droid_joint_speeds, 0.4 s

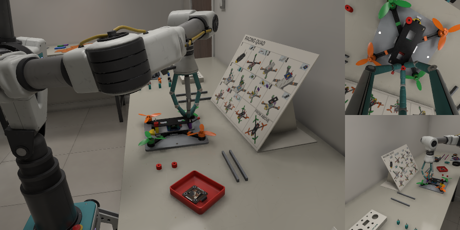R joints 108 33 -91 90 -84 94 150, 581 -70 58, 1 0 -100, 6 100 0, 9, tips 0 -10 199, 12 4 199, -8 6 199. Torso joints 212. Base. Camera 468 -859 428, 7 90 -42, 99 -11 -8

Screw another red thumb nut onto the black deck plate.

[0.00, 0.00, 0.00, 0.00, 0.00, 0.00, 0.00, 0.93, 0.000, -0.036, 0.011, 0.055, 0.012, 0.018, -0.036, 0.035, 0.016, 0.000, 0.000, 0.000, 0.000]
